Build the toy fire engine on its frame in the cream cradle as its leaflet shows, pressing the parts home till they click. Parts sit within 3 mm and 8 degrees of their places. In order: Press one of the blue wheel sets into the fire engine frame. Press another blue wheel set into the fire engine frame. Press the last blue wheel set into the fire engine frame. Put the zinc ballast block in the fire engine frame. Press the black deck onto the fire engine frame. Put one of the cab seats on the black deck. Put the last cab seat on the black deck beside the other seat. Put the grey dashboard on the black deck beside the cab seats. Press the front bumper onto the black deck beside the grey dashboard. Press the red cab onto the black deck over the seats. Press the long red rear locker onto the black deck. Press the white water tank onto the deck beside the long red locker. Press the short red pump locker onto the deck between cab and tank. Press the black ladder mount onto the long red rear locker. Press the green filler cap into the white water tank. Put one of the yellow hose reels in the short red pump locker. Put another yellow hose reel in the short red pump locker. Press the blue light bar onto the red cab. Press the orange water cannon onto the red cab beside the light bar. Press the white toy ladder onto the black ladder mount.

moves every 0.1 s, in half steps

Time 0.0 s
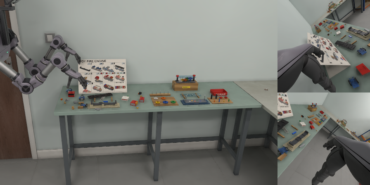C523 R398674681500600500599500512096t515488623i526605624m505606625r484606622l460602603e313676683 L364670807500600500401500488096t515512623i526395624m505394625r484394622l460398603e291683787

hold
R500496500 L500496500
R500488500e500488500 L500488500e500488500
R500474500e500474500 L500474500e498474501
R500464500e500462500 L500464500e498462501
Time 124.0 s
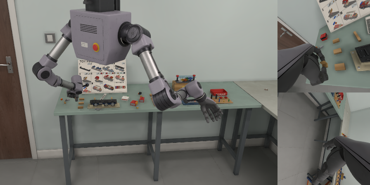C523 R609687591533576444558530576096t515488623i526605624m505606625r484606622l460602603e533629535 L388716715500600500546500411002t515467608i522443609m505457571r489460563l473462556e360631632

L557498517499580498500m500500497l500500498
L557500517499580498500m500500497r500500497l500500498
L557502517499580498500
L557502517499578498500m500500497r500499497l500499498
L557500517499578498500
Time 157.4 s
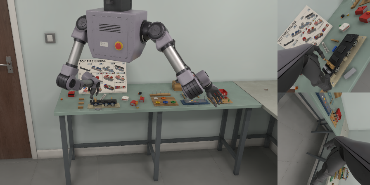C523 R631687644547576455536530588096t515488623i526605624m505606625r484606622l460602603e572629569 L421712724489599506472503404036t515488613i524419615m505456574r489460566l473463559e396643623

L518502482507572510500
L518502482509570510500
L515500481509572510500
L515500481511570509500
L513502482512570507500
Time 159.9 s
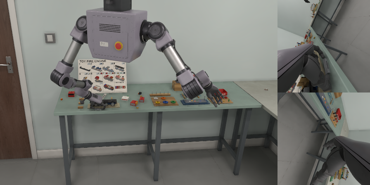C523 R631687644547576455536530588096t515488623i526605624m505606625r484606622l460602603e572629569 L430733716505591540400506499036t515488613i524419614m505456574r489460566l473463559e385642636

hold
hold
L502510499t501496496i500504496
L502512499t501494495i500505495
L501512498t501494496i500506496
Lt500496499i499505499
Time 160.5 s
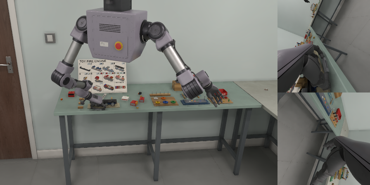C523 R631687644547576455536530588096t515488623i526605624m505606625r484606622l460602603e572629569 L430734716505591540400506499030t515484609i524422610m505456574r489460566l473463559e386642636

Lt500500501i500502501
L499502498t500497501i499505500m500500498r500499498l500499498
L499490498t501494500i500507499m500500497r500500497l500500497
L498472499m500500497
L490444501t501493498i500507498m500500497r500500497l500500498
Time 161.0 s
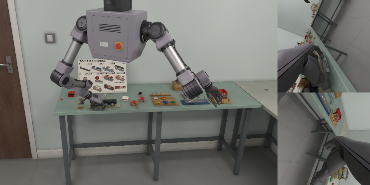C523 R631687644547576455536530588096t515488623i526605624m505606625r484606622l460602603e572629569 L430731715505592540400506499029t515484609i524424610m505456571r489460563l473462557e385641635

L476428503502504499500m500500497r500500497l500500498
L438430509502514499500m500500497l500500498
L401446516500522500500m500500497r500500497l500500498
L374470519500528500500
L370490519500530500500m500500497r500499497l500499498
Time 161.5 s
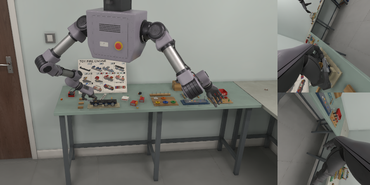C523 R631687644547576455536530588096t515488623i526605624m505606625r484606622l460602603e572629569 L414717717509591540401505510028t515483609i524424610m505456567r489460560l473462554e358621648

L371498521500530500500
L369500523499528498500m500500497r500499498l500499498
L372512524499528498500
L383532519500526500500
L420560511498518501500m500499499r500499499l500499499
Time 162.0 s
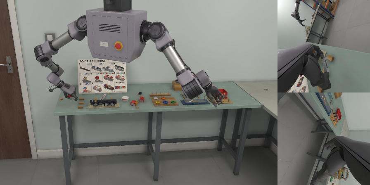C523 R631687644547576455536530588096t515488623i526605624m505606625r484606622l460602603e572629569 L377719723520591536408505538028t515483609i524424610m505456563r488459557l473461552e354615666

L456578504498510501500
L489570499498504501500
L501552498498502501500
L503532497
L504516499
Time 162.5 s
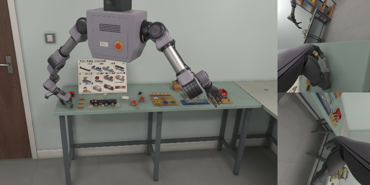C523 R631687644547576455536530588096t515488623i526605624m505606625r484606622l460602603e572629569 L371734724523591535410506543029t515483609i524424610m505455563r488458556l472460551e370630677

hold
hold
hold
Lt501495499i500505499
L500498500t500498500i500502500
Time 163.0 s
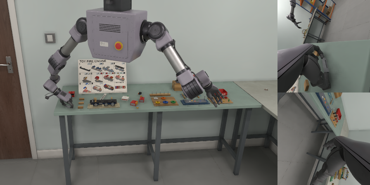C523 R631687644547576455536530588096t515488623i526605624m505606625r484606622l460602603e572629569 L371734724522591534410506543029t515483609i524424610m505455563r488458556l472460551e371630678

Lt500501500i500499500
hold
Lt500501500i500499500
Lt500501500i500499501
Lt500503502i500497504
Lt500505505i500495506m500501503r500501503l500501502
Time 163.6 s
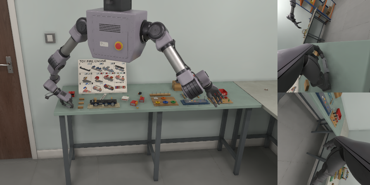C523 R631687644547576455536530588096t515488623i526605624m505606625r484606622l460602603e572629569 L371734724522591534410506543032t515486609i524422611m505455563r488458556l472460551e370630677

Lt500504505i500495506m500501507r500501505l500501504
Li500495505m500501509r500501505l500501504
Lt501501502i500495504r500501506l500501505
L506500500m500500505r500501505l500501504
L506484500499500502500i501494503r500501504l500501504
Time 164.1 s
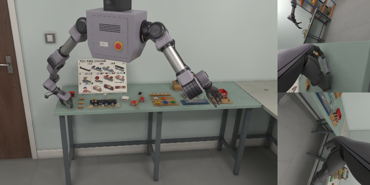C523 R631687644547576455536530588096t515488623i526605624m505606625r484606622l460602603e572629569 L371733724522591534410506543036t515489614i524419617m505457572r489460564l473462557e369629676

L512464499490500507500
L521442494475500515500t500500499i500501498r500500501
L531430493463500523500i500503497
L543432492454500530500i500503497
L547438491451500531500
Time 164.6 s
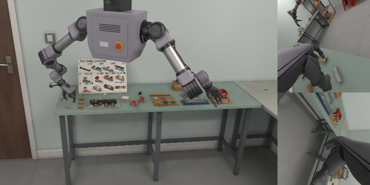C523 R631687644547576455536530588096t515488623i526605624m505606625r484606622l460602603e572629569 L377719721506599509409502542037t515489614i524418616m505457574r489460566l473463559e358619669

L536454494460498526500
L522470496474498518500
L512486497486500508500
L504496499
hold
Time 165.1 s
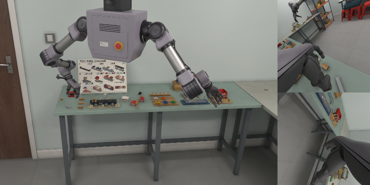C523 R631687644547576455536530588096t515488623i526605624m505606625r484606622l460602603e572629569 L382711719492599488409498542037t515489613i524418615m505457574r489460566l473463559e360621671

hold
B500502500
B499511500
B499526500
B498538500
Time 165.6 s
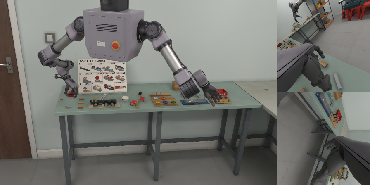C523 R625687646547576455536530588096t515488623i526605624m505606625r484606622l460602603e568629571 L376712722493599488409498542037t515489613i524418615m505457574r489460566l473463559e355621673

B498539500
B499527500
B500511500
L510504497500500500500
hold
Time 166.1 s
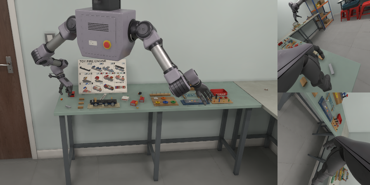C523 R616687649547576455536530588096t515488623i526605624m505606625r484606622l460602603e556629575 L367712725492599488409498542037t515489613i524418615m505457574r489460566l473463559e344621677

hold
hold
hold
L506518498493500504500
L512540497486500510500
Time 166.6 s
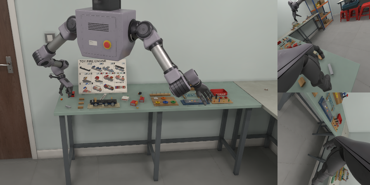C523 R615687649547576455536530588096t515488623i526605624m505606625r484606622l460602603e557629575 L367714725490598485409497542037t515489613i524418615m505457574r489460566l473463559e346623677

L522566496477500515500
L524578495474500518500
L522568496479500512500
L513546496488500508500
L504526499
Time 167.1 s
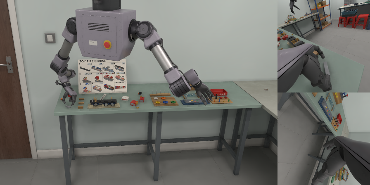C523 R616687649547576455536530588096t515488623i526605624m505606625r484606622l460602603e557629575 L371730723481593468409496542037t515489613i524418615m505457574r489460566l473463559e370640686

L502514499
hold
hold
hold
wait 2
L501508502493498504500
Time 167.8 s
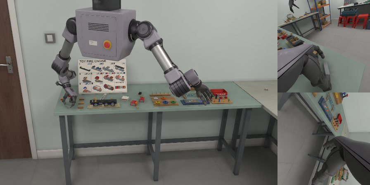C523 R616687649547576455536530588096t515488623i526605624m505606625r484606622l460602603e557629575 L371731723480593469410495542037t515489613i524418615m505457574r489460566l473463559e372640687

L501514502488496508500
L503518503491498507500
L502520499495500504500
L499514498
hold
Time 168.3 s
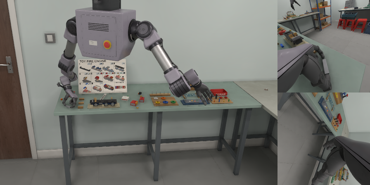C523 R616687649547576455536530588096t515488623i526605624m505606625r484606622l460602603e557629575 L371734723477590462409495541037t516489613i524418614m505457574r489460566l473463559e381640697

Li500501501
hold
Lt499500501
hold
Lt500498498i500503498
L503508497t500495495i500506495
L503510497
Lt499495497i499505497
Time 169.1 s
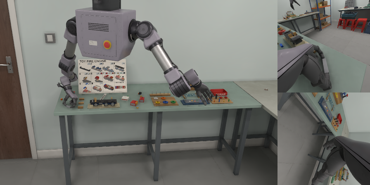C523 R616687649547576455536530588096t515488623i526605624m505606625r484606622l460602603e557629575 L371735723477590462409494541031t516486610i524422611m505457574r489460566l473463559e381641697

Lt499500501i500501501
Lt500498501i500503500m500500499r500500499l500500499
Lt500495500i499506499m500500497r500500497l500500497
L499490498t500493500i499507499
L499474498t500493499i499507498m500500497r500500497
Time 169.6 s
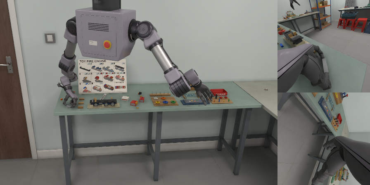C523 R616687649547576455536530588096t515488623i526605624m505606625r484606622l460602603e557629575 L371735723477590462409494541029t516484610i524424610m505457572r489460564l473463558e380641696

L498450501502498499500t501492497i500507497m500500497r500500497l500500498
L499430504504492499500m500500497l500500498
L506424507515476494500m500500497r500500497l500500498
L515430510526458488500t501493499m500500497r500499497l500499498
L524452510533444486500
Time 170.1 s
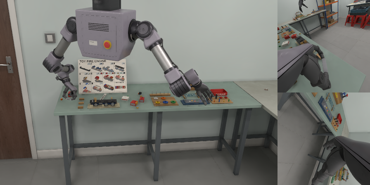C523 R616687649547576455536530588096t515488623i526605624m505606625r484606622l460602603e557629575 L373720724483593468405493530028t515483608i524424609m505456567r489460560l473463555e356633679

L529480515538438487500m500500497r500499498l500499498
L532496516541436490500
L529500515541440497500m500499498r500499498l500499498
L526500511540440501500
L526502509538444504500
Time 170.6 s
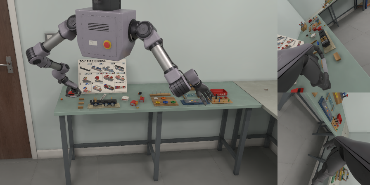C523 R616687649547576455536530588096t515488623i526605624m505606625r484606622l460602603e557629575 L381716729498600500405498470029t515484609i524424609m505456564r488458556l472461552e339617664

L521500507535448507500
L513500502532454510500
L504500501529458513500
L499500498525462514500
L496500495520466513500
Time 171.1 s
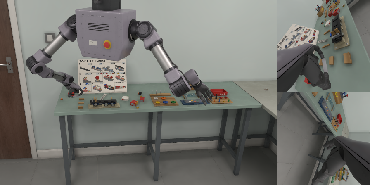C523 R616687649547576455536530588096t515488623i526605624m505606625r484606622l460602603e557629575 L383715731485596522424503435029t515484609i524424609m505456564r488458556l472461551e349626641

L493502496518472512500
L490502495518472512500
L491502492517470514500
L491504490515470516500
L487502491515468516500t502493499i499507499m500499499r500499500l500499499
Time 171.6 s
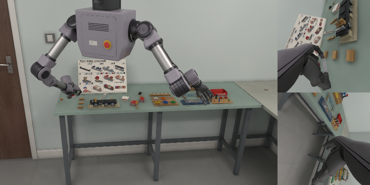C523 R616687649547576455536530588096t515488623i526605624m505606625r484606622l460602603e557629575 L380716729466590528444505417029t515484609i524424609m505456564r488458556l472461551e359631631

L485500492516466518500
L480502489517456524500
L475504486518448532500
L473514485515442537500
L471528487511440538500
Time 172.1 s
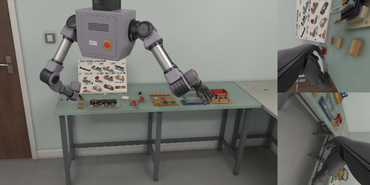C523 R616687649547576455536530588096t515488623i526605624m505606625r484606622l460602603e557629575 L373716725439576521477508403029t516484609i524424610m505455563r488457556l472460550e375640628

L479550492506454529500
L488568495502474520500
L493564496501488510500
L498550499
L500528500
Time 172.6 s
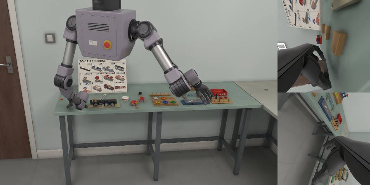C523 R616687649547576455536530588096t515488623i526605624m505606625r484606622l460602603e557629575 L369730723421562504504512401029t516484609i524424610m505455563r488457556l472460550e389649640

L502516499
L502508499
hold
hold
L502500499t501494499i499506499
